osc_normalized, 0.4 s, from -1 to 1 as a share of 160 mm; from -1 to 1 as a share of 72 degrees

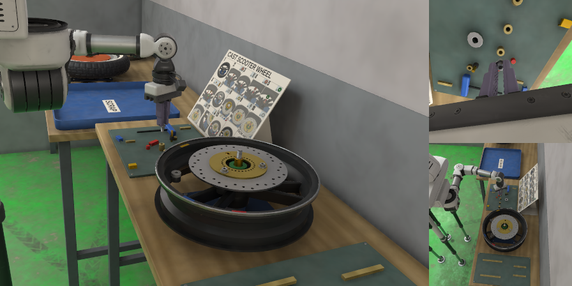R 582 311 98, 0 0 -100, -86 -51 0, 11. Base. Camera 249 -801 541, 38 83 -40, 92 -38 8

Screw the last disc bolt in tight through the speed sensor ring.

[0.063, -0.261, 0.370, 0.002, 0.004, 0.291, 1.00, 0.000, 0.000, 0.000]
